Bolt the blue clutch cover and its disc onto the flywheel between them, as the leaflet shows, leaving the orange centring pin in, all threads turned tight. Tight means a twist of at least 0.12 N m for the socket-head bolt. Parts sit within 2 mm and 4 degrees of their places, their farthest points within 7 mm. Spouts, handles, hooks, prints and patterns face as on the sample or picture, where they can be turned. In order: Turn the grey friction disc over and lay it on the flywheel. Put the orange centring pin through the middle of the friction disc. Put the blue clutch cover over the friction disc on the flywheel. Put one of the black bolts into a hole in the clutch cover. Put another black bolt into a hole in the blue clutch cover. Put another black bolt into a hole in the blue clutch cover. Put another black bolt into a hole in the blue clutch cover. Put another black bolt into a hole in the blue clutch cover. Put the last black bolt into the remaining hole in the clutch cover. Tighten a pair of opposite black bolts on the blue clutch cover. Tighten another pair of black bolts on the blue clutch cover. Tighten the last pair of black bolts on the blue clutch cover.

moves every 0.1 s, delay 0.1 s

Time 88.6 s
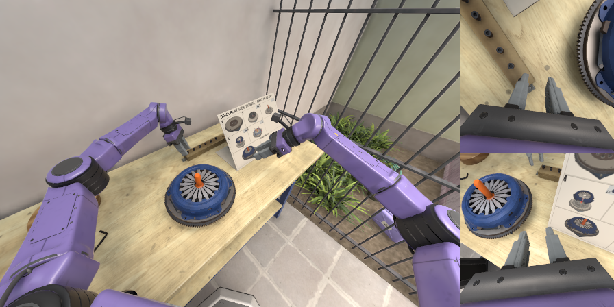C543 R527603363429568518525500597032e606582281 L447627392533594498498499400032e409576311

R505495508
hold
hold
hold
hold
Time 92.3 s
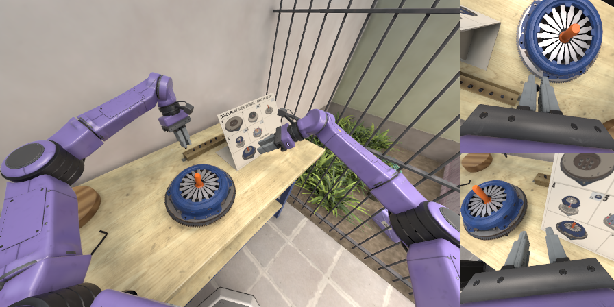C543 R530601368426564519524500597032e604582282 L458596365523595481436500423011e402560305

R500500500 L518494441499526500500
L518498440499525500500
L518502441499525500500
L518505441499525499500
L517510442499525500500
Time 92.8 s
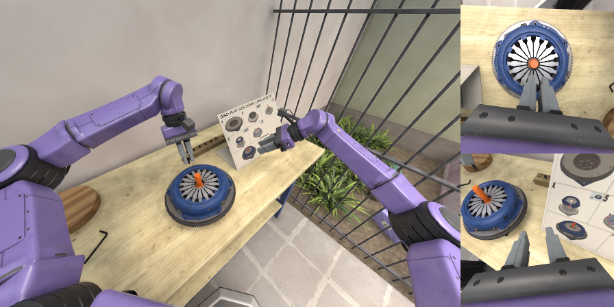C543 R530601368426564519524500597032e604582282 L466594340515595474413500451011e396559300

L517515443499525500500
L516521445499525500500
L516527447499526500500
L514533453499525499500
L512537460499524499500e506514508
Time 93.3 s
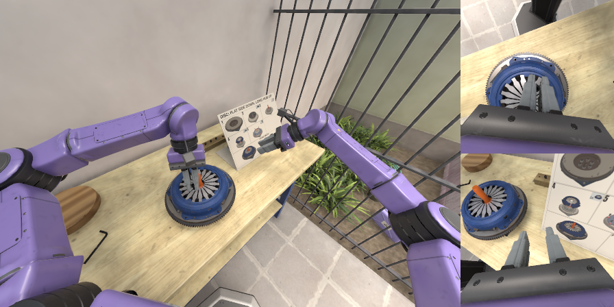C543 R530601368426564519524500597032e604582282 L473601317504595470401500486011e395561300

L508537471499521499500
L505533481500517500500
L503526489500512500500
L501520495
L500513498
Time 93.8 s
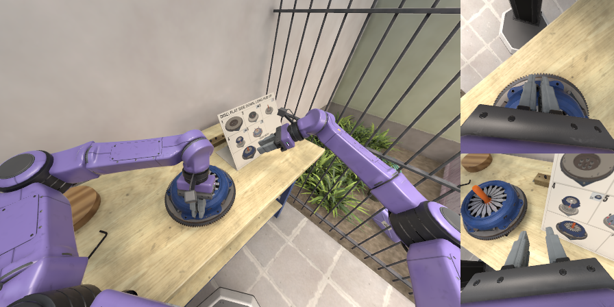C543 R530601368426564519524500597032e604582282 L477615305495595469401500515011e397565303

hold
hold
hold
hold
L480502503
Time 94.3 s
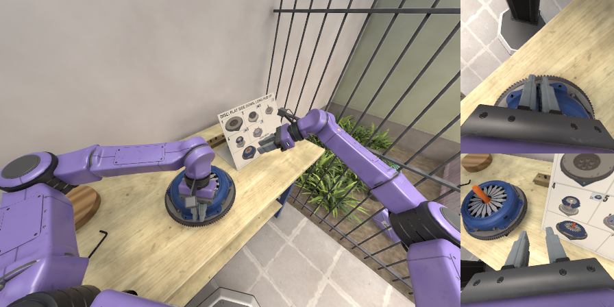C543 R530601368426564519524500597032e604582282 L477618304495595469402500517011e397566303

L462504505
L457505505
L466506503
L481506502
L493506501
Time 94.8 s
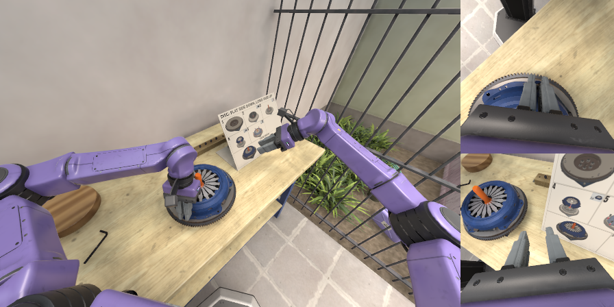C543 R530601368426564519524500597032e605582283 L464620306495595470401501517011e389567295

L499507500
L500508500
L499507500
hold
L500501500
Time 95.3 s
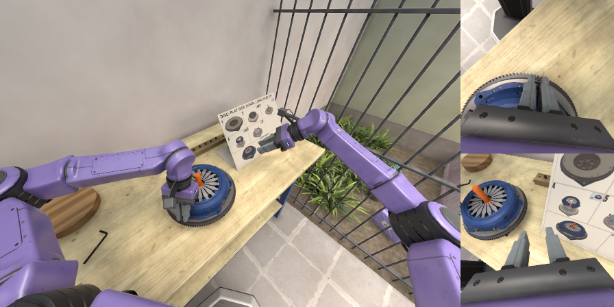C543 R530601368426564519524500597032e604582282 L463623306495595469401500517011e387568294

hold
hold
L500501500
L500503500500500500510
L500503500500500500509
L500500500
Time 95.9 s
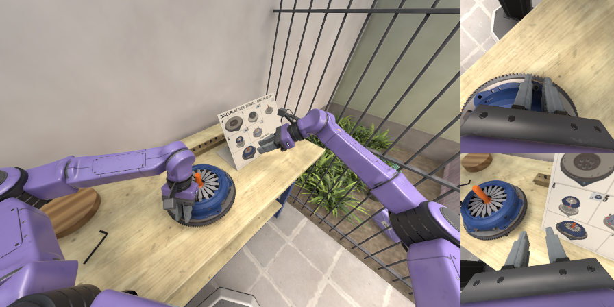C543 R530601368426564519524500597032e604582282 L463624306495595470401500517020e387569294

L500491499
L500481500500499500500
L500474502499494499500
L501470507499488498500
L500466515498482498500
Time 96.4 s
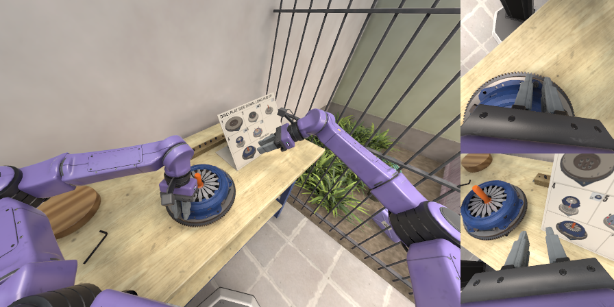C543 R530601368426564519524500597032e604582282 L463618307496595469401501514020e387567293

L500464524497479497512e499497498
L499465533497477497500
L498470539496476497500
L497475544497475497500
L497480547497475497500
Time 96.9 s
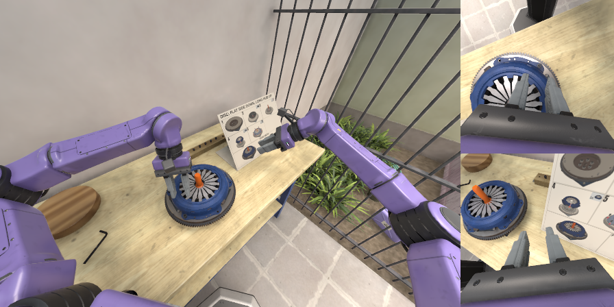C543 R530601368426564519524500597032e604582282 L462604319511593466402505482032e386565292

L497486549497475497500
L497490551497476497500
L497495552497476497500
L496498553498475497500
L496501553498475497500
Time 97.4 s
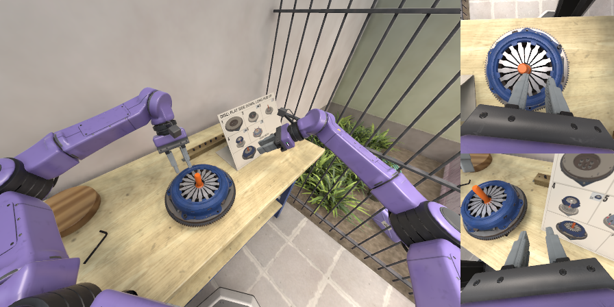C543 R530601368426564519524500597032e604582282 L461599340527591468415507448032e390564296

L496504553498475497500
L496507552497476497500
L497510552497475497500
L496514552498475497500e516512515
L496516552498475497500
